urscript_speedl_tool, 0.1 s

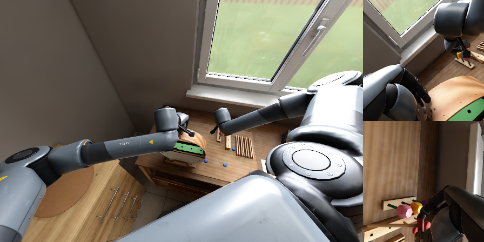R 280 638 462, 65 76 -9, -29 36 89, 6, tips 15 31 122, 25 63 124, 6 44 63, -13 42 57. L 5 489 340, 1 100 0, -35 0 -94, 6, tips 16 -36 123, 24 -58 124, 6 -58 124, -13 -40 67. Base. Head -22 51. Camera 820, 0 77 63, 100 0 0

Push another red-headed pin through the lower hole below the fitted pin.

speedl(in_tool([0.163, 0.137, -0.049, 0.55, 0.55, -0.67]), a=5) # right
rq_move(255) # right
set_thumb([0.000, 0.000, 0.000]) # right
set_index([0.000, 0.000, 0.000]) # right
set_middle([0.000, 0.000, 0.000]) # right
set_ring([0.000, 0.000, 0.000]) # right
speedl(in_tool([0.000, 0.000, 0.000, 0.00, 0.00, 0.00]), a=5) # left
rq_move(234) # left
set_thumb([0.009, 0.006, -0.003]) # left
set_index([0.000, 0.000, 0.000]) # left
set_middle([0.000, 0.000, 0.000]) # left
set_ring([0.000, 0.000, 0.000]) # left
set_base([0.000, 0.000, 0.00])
set_head([0.00, 0.00])
